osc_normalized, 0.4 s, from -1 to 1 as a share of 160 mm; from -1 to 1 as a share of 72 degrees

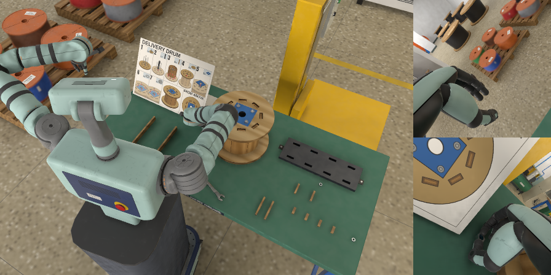R 538 -120 -4, 2 -2 -100, 88 -48 3, 4, tips 15 27 89, 16 50 91, 5 37 60. L 398 377 348, 0 0 -100, -41 -91 0, 27, tips 13 -20 104, 18 -59 105, 3 -59 105. Base. Camera -380 -450 1289, 54 20 -82, 33 -95 -1

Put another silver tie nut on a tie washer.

[0.002, 0.001, 0.011, 0.000, 0.000, 0.000, 1.00, 0.000, 0.000, 0.000, 0.001, -0.008, -0.001, 0.000, 0.001, -0.020, 0.000, 0.000, 0.000, 0.000, 0.000, 0.000, 0.34, 0.000, 0.000, 0.000, 0.000, 0.000, 0.000, 0.000, 0.000, 0.000, 0.000, 0.000, 0.000]
